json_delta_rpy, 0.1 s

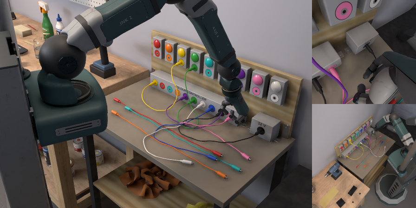R 632 54 943, -14 51 -85, 57 -66 -49, 7, tips 18 31 106, 18 63 108, 6 43 74. Base. Camera -62 -852 1656, 35 79 -51, 91 -41 -1

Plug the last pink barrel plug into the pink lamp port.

{"arm": {"position": {"x": -1.2, "y": -8.4, "z": -0.9}, "rotation": {"roll": -1.9, "pitch": -1.6, "yaw": 5.6}}}
